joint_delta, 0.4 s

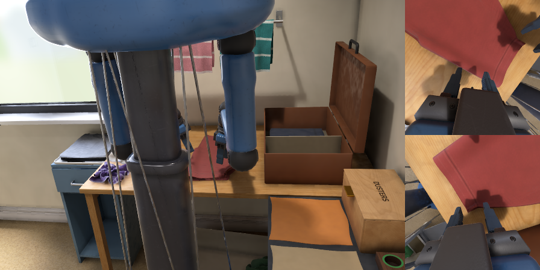R joints -16 -13 120 9 -103 -60, 341 -106 849, 1 17 -99, 98 -21 -2, 50. L joints -15 -3 111 18 -98 -45, 415 58 858, 6 -33 -94, -90 -43 9, 48. Torso joints 708. Base. Camera -979 -345 1516, 90 22 -38, 20 -98 -8

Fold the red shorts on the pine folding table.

R518490498530511411500 L444442546478501415503 B500500500
